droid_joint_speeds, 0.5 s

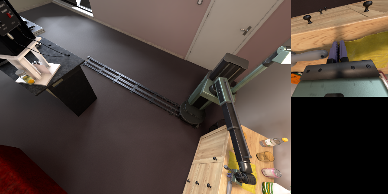R joints -23 224 224 1 -92 -68, 822 336 830, -4 0 -100, -100 -2 4, 6. Torso joints 543. Base. Camera 1193 -374 1937, -49 -22 -84, -52 85 8

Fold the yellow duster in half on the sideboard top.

[-0.05, -0.019, -0.018, -0.14, 0.14, 0.16, 0.93, 0.001, 0.000, 0.000, 0.000]
